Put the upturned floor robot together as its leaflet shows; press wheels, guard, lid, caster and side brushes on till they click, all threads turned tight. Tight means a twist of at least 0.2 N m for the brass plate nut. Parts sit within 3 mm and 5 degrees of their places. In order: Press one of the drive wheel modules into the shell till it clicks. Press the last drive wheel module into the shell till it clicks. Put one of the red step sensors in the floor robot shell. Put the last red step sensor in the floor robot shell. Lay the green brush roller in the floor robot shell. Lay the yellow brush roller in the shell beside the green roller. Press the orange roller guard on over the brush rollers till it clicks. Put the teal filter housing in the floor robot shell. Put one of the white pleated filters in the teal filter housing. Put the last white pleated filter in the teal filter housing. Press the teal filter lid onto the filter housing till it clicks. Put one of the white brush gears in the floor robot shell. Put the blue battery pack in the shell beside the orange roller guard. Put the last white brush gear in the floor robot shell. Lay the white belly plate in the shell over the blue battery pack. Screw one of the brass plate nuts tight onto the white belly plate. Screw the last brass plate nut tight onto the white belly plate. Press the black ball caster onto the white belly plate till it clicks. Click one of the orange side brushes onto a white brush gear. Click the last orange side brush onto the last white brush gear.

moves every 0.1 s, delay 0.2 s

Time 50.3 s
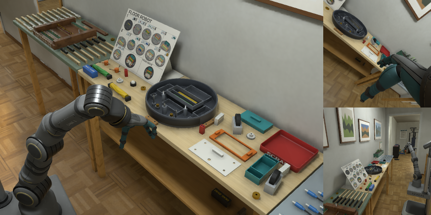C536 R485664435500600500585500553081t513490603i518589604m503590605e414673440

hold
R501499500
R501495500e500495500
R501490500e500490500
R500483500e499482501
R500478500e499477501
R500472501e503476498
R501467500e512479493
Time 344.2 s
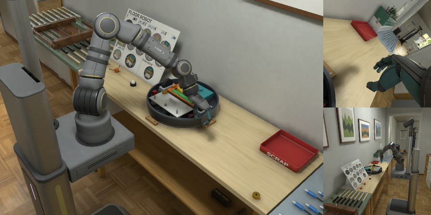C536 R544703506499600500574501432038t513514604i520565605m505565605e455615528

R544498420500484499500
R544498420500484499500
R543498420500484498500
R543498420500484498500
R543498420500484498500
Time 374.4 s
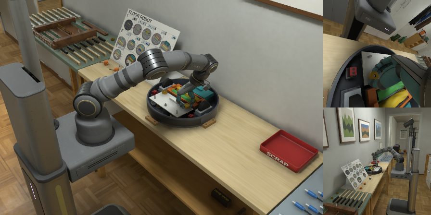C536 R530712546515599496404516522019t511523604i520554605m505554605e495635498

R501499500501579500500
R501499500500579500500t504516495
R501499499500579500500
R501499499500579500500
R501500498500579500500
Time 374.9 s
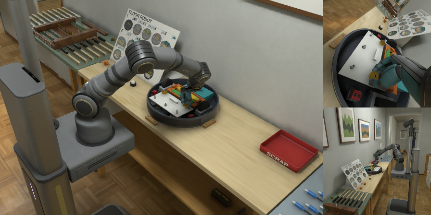C536 R531712546504599485471515594018t511523604i520554605m505553605e486624489

R500500498500577499500
R500500498500570499500
R499499498501561499500
R499499499501554499500
R499499499501551499500
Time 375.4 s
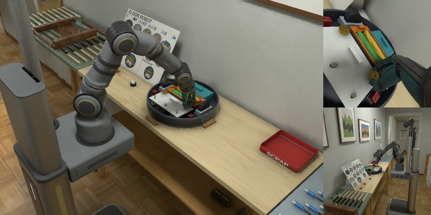C536 R531712546489599487565516574018t512524604i520555605m505554605e471612498

R499499499500550500500
R499499499500551499500
R499500499499556500500
R499499499499565499500
R499499499498572499500t503514496i499490497
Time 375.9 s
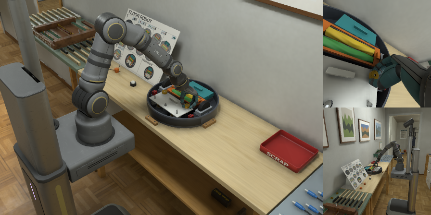C536 R531712546484599498597516515018t512524604i520555605m505554605e460610513

R499499499498576499500
R499499500498578499500
R499499500499578499500
R498500500499578500500
R498500501499578500500
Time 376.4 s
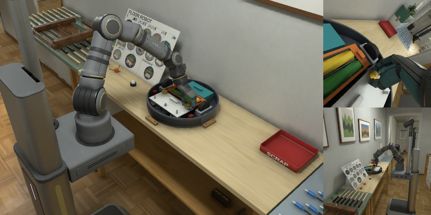C536 R531712546489599511568516428018t513523604i521554605m505553605e455617531

R498500501499578501500
R498500501499578501500
R499500501500578501500
R499500501500578501500
R499499501500569501500
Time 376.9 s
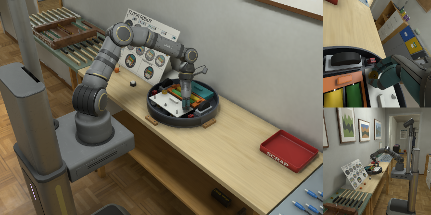C536 R530712546505599514471515405018t512523604i521554605m505553605e463630542

R500499501500556501500
R500499500500538501500
hold
hold
hold
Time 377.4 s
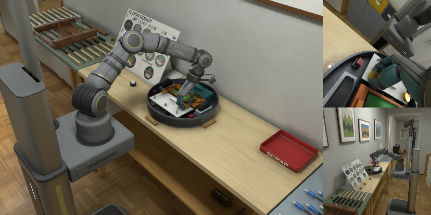C536 R530712546513599507412515455018t512523604i521554605m505553605e473637541

Rt504512497i498493498m500495498
Rt503511497i498494498m500496498
Rt503510498m500496499
Rt501505499i500497499m500498499
R500499499500499500500t499500500i501500500m499500500
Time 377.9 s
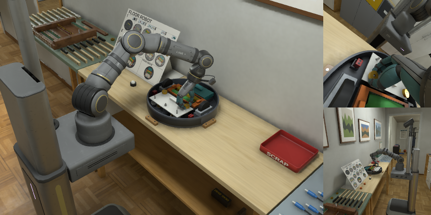C536 R530712546513599506410514459018t513523604i520554605m505553605e474637541

R500499499500496500500t500499500i501501500m500501500
R500499499500491500500t500499500i500502500m500502500
R501499499500480500500t500498500i500502500m501503500
R501499499500468500500t500497500i500504500m500504500
R501499499500453500500i500503500
R501498499500439500500t500499500
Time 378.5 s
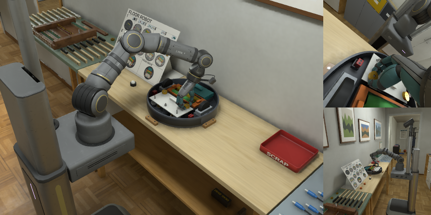C536 R530712546513599507414514451023t512520605i521556605m505555605e474637541

R501498500500429500500m500503500
R501498500500424500500
R501499500500423500500i499501500
R501499500500422500500
R501500500500422500500
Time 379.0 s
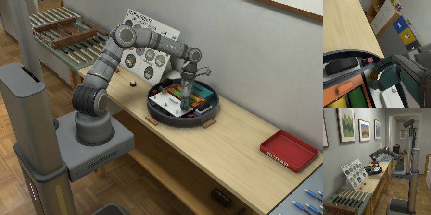C536 R531712546504599515473515405029t512518605i521559605m505560605e465631542

R501500501500421499500
R501500501500421499500
R500500502500422499500
R500500502500425499500
R500500502500429500500
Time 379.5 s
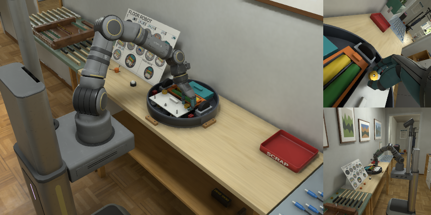C536 R531712546489599511570515430029t512519605i520560605m505560605e455618533

R500499501500434500500
R501498500501440499500
R501498500501445499500
R501498500501447499500m501500500
R501498500501447500500
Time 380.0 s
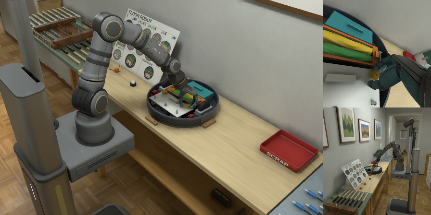C536 R530712546484599497597516516029t512519605i520560605m505560605e459610516

R501498501501445500500
R501498501502440501500
R500498502502433501500
R499498501502428502500
R499498501503424501500i501498500
